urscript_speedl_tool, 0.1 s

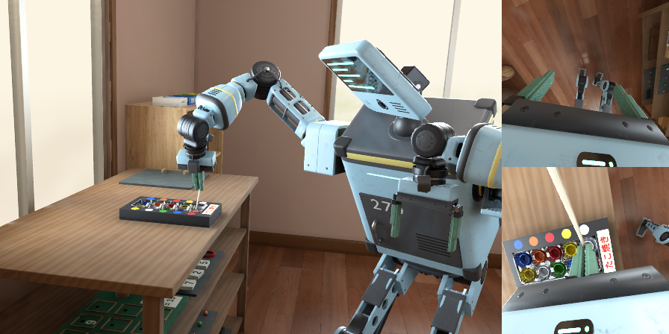R -148 352 1479, 7 92 38, 99 0 -16, 4. L 375 321 963, 0 100 -1, -76 1 65, 110. Base. Camera 453, 1 19 98, 100 -4 0

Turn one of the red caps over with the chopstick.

speedl(in_tool([0.028, -0.079, -0.020, 0.00, -0.38, -0.01]), a=5) # right
rq_move(255) # right
speedl(in_tool([0.000, 0.000, 0.000, 0.00, 0.00, 0.00]), a=5) # left
rq_move(0) # left
set_base([0.000, 0.000, 0.00])
